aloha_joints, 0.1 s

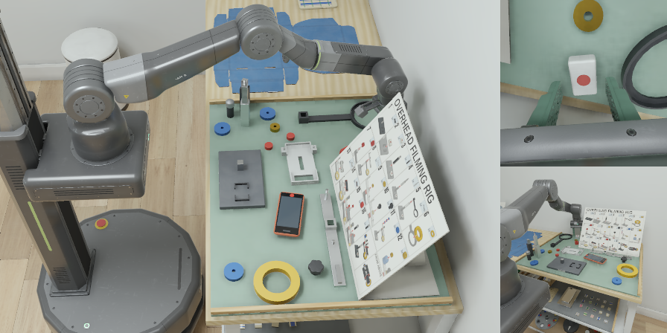R joints -9 82 23 3 63 -15, 856 77 40, 19 8 -98, -39 92 0, 50. Torso joints 483. Base. Camera 411 -1125 1285, 2 66 -75, 100 -4 -1
[-0.165, 1.437, 0.409, 0.052, 1.097, -0.256, 0.45, 0.483, 0.000, 0.000, 0.000]

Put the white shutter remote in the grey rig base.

[-0.166, 1.449, 0.412, 0.053, 1.080, -0.256, 0.45, 0.483, 0.000, 0.000, 0.000]
